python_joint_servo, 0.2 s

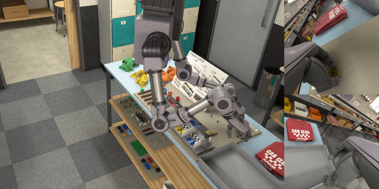R joints 9 18 125 16 -96 10, 481 -330 324, 0 0 -100, 100 0 0, 43, tips 15 18 124, 23 76 125, 5 76 125, -11 40 65, -27 38 59. L joints 15 -4 67 18 -51 -38, 542 183 31, 0 0 -100, -86 50 0, 22, tips 15 -28 124, 22 -64 125, 5 -65 125, -11 -40 65, -27 -38 58. Torso joints 783. Base. Camera 273 -1377 1203, -20 80 -57, 96 27 4
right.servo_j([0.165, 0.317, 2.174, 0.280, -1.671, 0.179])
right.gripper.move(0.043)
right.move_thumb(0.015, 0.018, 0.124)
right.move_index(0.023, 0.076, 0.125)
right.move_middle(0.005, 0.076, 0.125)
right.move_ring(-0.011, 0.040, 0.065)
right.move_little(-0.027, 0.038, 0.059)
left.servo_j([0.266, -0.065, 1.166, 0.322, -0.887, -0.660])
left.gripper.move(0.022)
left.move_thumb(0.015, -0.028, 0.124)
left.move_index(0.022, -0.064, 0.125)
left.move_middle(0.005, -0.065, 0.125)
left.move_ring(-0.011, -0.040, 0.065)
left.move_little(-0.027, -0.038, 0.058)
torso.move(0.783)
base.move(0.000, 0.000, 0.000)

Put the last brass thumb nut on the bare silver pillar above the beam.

right.gripper.move(0.042)
right.move_ring(-0.012, 0.040, 0.065)
left.servo_j([0.246, -0.071, 1.278, 0.295, -0.974, -0.625])
left.gripper.move(0.006)
left.move_thumb(0.017, -0.053, 0.115)
left.move_index(0.021, -0.052, 0.122)
left.move_middle(0.005, -0.054, 0.121)
left.move_ring(-0.011, -0.040, 0.062)
left.move_little(-0.027, -0.038, 0.056)
